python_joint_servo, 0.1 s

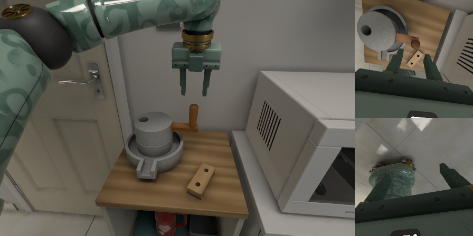R joints 27 -13 21 101 84 164 80, 422 -288 605, -22 0 -97, 0 -100 0, 110. L joints 141 34 -107 77 146 -118 106, 619 246 1058, 17 9 -98, 45 -89 -1, 46. Torso joints 176. Base. Head 32 30. Camera 220 48 1231, 73 46 -51, 53 -85 0
right.servo_j([0.470, -0.221, 0.360, 1.770, 1.463, 2.869, 1.393])
right.gripper.move(0.110)
left.servo_j([2.462, 0.591, -1.860, 1.340, 2.549, -2.059, 1.853])
left.gripper.move(0.046)
torso.move(0.176)
base.move(0.000, 0.000, 0.000)
head.move(0.563, 0.532)

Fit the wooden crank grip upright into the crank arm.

right.servo_j([0.471, -0.220, 0.360, 1.770, 1.463, 2.869, 1.394])
left.servo_j([2.522, 0.592, -1.875, 1.388, 2.615, -2.091, 1.910])
